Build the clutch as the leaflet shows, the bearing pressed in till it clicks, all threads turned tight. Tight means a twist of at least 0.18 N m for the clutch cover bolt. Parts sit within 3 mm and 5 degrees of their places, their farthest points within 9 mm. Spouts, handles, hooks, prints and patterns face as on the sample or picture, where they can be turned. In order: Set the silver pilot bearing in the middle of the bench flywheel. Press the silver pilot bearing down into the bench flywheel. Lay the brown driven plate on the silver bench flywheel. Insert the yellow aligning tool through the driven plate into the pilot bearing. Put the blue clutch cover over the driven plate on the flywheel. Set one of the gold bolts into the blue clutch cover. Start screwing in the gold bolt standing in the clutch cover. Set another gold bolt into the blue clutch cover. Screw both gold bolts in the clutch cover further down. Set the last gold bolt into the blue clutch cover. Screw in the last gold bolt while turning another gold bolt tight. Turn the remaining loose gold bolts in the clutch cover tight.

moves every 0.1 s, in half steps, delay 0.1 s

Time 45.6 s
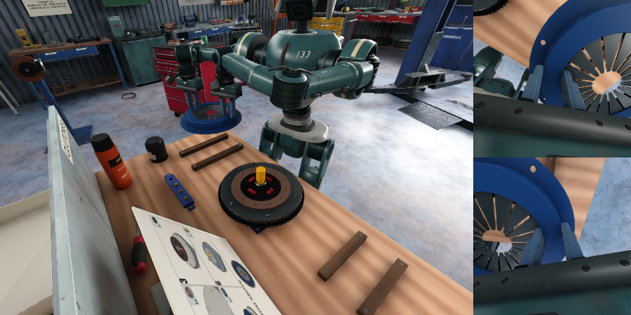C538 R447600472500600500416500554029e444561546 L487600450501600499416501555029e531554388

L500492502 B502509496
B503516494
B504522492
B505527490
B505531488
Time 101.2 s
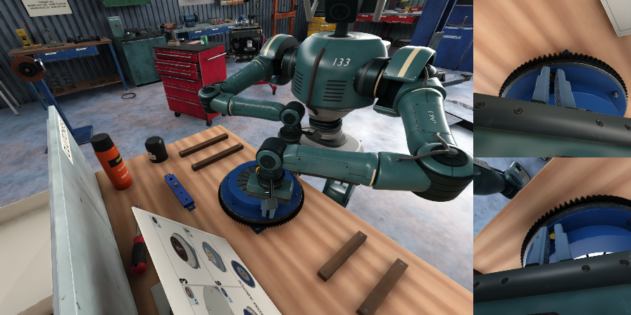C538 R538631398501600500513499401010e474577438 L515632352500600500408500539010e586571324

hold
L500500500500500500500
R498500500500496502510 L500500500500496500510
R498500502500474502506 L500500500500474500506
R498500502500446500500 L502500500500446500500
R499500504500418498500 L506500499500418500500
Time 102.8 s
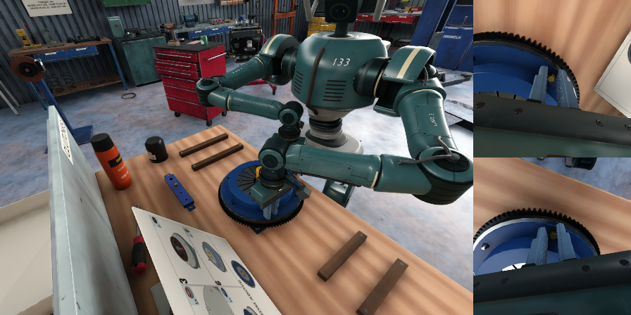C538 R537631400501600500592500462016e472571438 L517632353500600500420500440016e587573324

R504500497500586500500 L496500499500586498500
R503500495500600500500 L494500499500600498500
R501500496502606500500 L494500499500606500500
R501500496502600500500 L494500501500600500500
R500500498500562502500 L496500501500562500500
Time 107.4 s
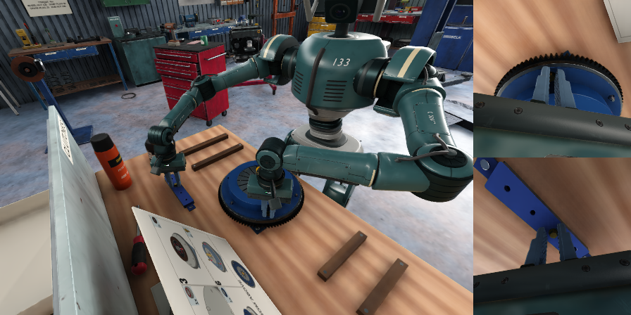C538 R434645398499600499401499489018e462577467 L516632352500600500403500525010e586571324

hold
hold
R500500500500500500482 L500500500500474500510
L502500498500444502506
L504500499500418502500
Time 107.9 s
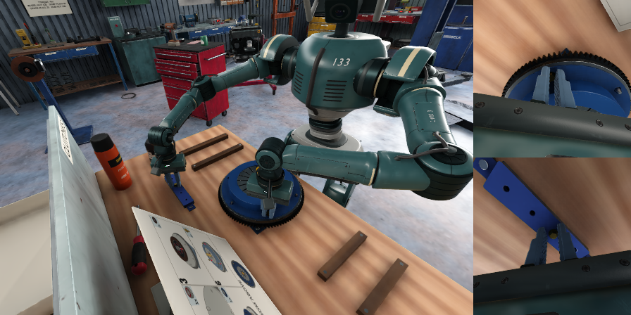C538 R434646398499600499401499489014e462578467 L516632352500600500406500535010e586570324

L506500501500398500500
L506500501500390500500
L506500501500396500500
L504500501500436500500
L502502502500478500500
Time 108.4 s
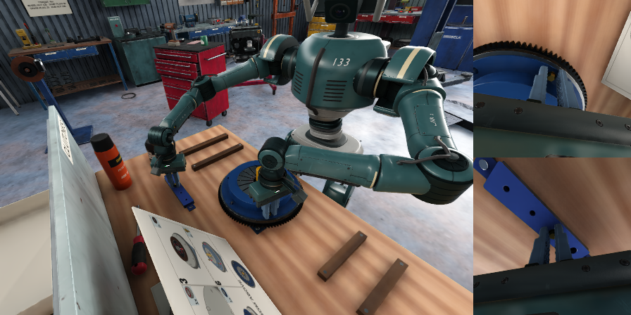C538 R434646398499600499401499489010e462578467 L517632353500600500415500448016e587573324

hold
hold
R500482500 L498500498500530500484
R502464500500502500500 L496498499500562500500
R514454498500518500500 L496498499500586500500
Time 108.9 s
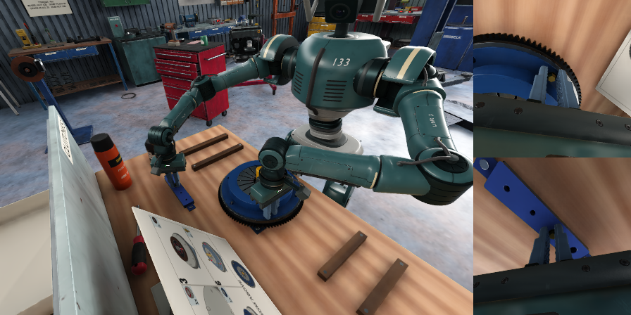C538 R434644398499600499401499489010e462577467 L517632353500600500415500447016e587573324

R532454497502536500500 L494500499500600498500
R554456494502552500500 L494500499500606498500
R570464494502560498500 L494500501500600500500e494484499
R572472494500562498500 L496500501500562500500
R568476492500564500500 L498500500500522500500
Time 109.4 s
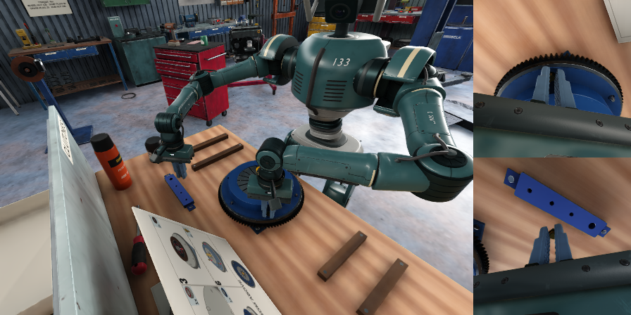C538 R445632397499600500403499526010e461573471 L516632352500600500406500534010e586571324

R566476495502564500500
R568476492502564498500
R566476493500564498500
R566478495502564498500
R570476494502564500500
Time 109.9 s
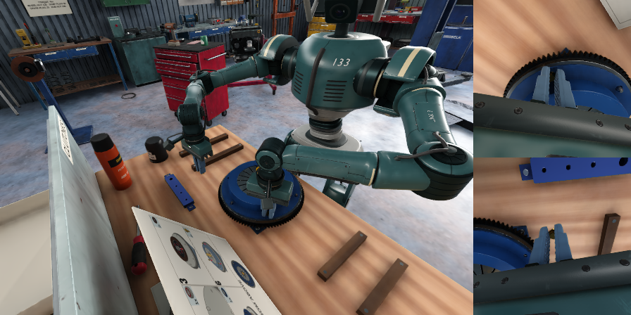C538 R463625395499600500435499576010e461574470 L515632352500600500410500543010e586570324

R570478492502562500500
R564486493500562500500
R556500494500558500500
R538520495500536498500
R521534495
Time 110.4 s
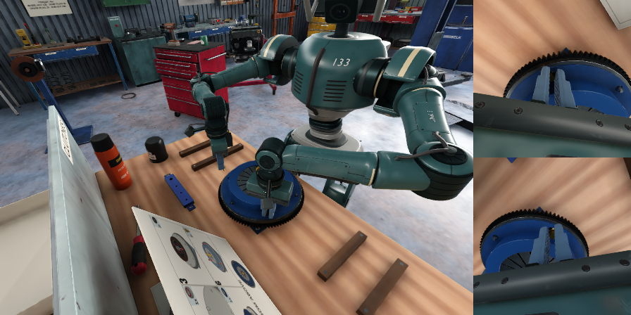C538 R481621393499600500487499599010e462575465 L515632352500600500410500543010e586570324

R508526497
hold
R500500500
hold
L498498500500496500510
R498506498 L500498500500474500506
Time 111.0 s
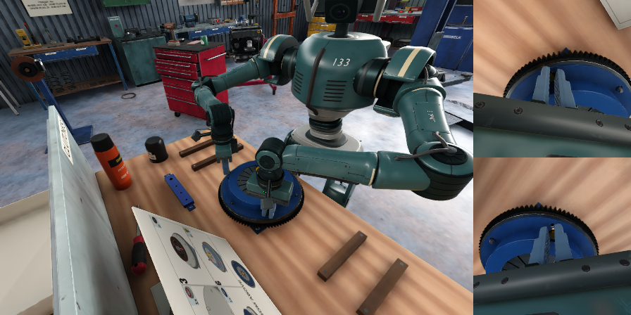C538 R484626393500600500492500600010e463578465 L516632352500600500409500542010e586570324

R495512497 L502498498500446502500
R498514498 L506502499500418502500
R500512500 L508500499500398500500
R500514500 L506500501500390500500
R500514500 L507500503500396500500
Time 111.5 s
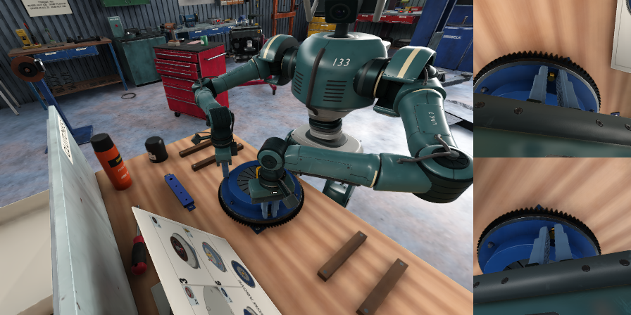C538 R483629392500600500492500600010e463579465 L516632352500600500403500475016e587572324

R500512500 L504500501500436500500
R500510500500502502500 L502500500500478500500
R502506500500514500500
R502506502500530500500
R502506502502552500500e500502502
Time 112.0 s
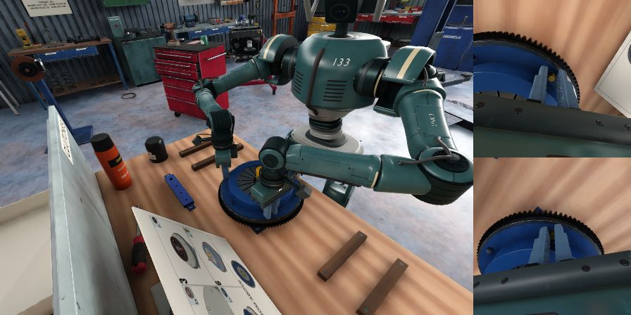C538 R483631393500600500500500600010e463580465 L517632353500600500420500440016e588573324

R503506504502572500500
R503506504500584500500
R505506503500586500500
R504506501500582500500
R504506499500570500500
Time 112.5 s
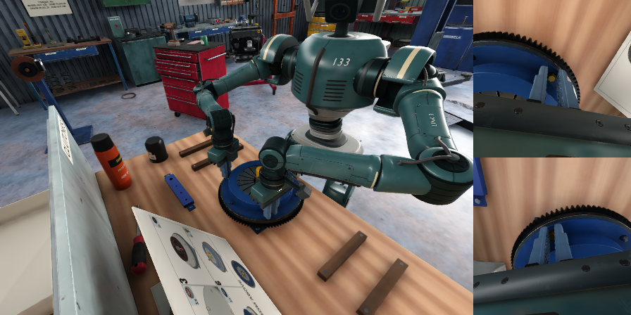C538 R484631394500600501564500577010e464582466 L517632353500600500420500440016e588573324

R502506500500542500500
R502506498500516500500
hold
hold
R499506496500474498510 L498502498500530500484
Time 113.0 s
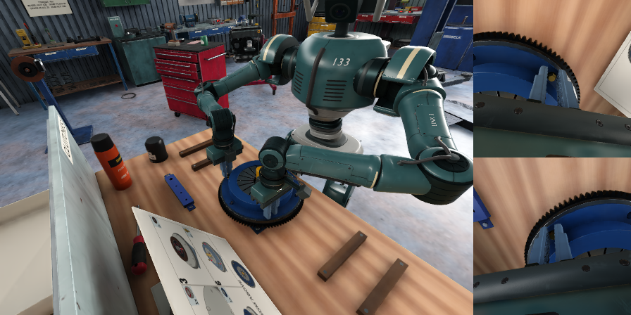C538 R484631394500600501582500558010e464584466 L517632353500600500420500440016e588573324

R497504496500444498506 L496502499500562500500
R497500496500418500500 L493500497500586498500
R497498496500398500500 L494500499500600498500
R497496496498390500500 L494500499500606500500
R499496496498396500500 L494500501500600500500e494482499
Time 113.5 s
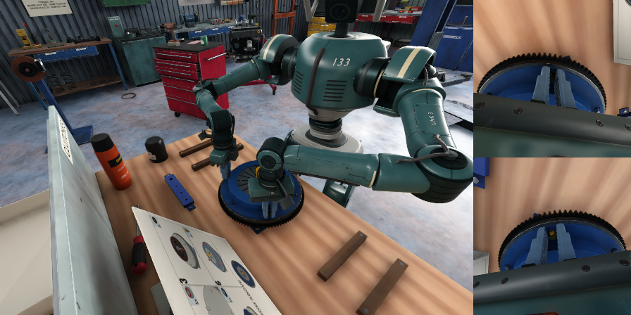C538 R484631393500600501526499596016e464582465 L516632352500600500400500506010e586572324

R500498498500436500500 L496500501500562500500
R500500498500478500500
hold
L500500500500500500500
R500500500500506500484 L500500500500496500510
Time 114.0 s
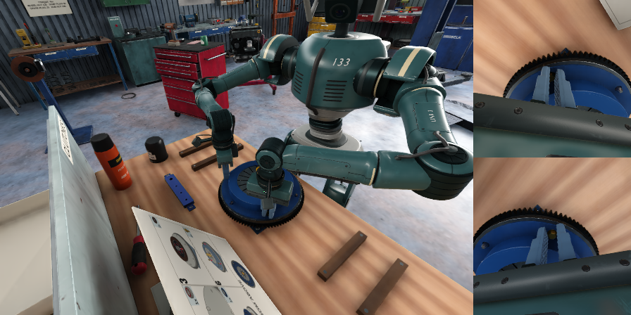C538 R484631393499600501487499599016e463579465 L515632352500600500409500542010e586570324

R500500502500530500500 L500500500500474500506
R501500504500560500500 L502500500500446500500
R501500508500586500500 L506500499500418500500
R501500508502600500500 L506500501500400502500
R503500508502606500500 L506500501500392502500
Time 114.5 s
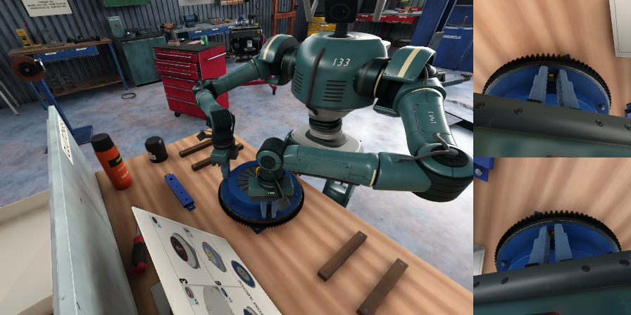C538 R484631393500600500537500593010e464581465 L516632352500600500400500496016e586571324

R503500506502600500500e503510504 L506500501500396500500
R501500504502560500500 L502500502500434500500
R500500502500520500500 L500500502
R498500502500504500500
hold
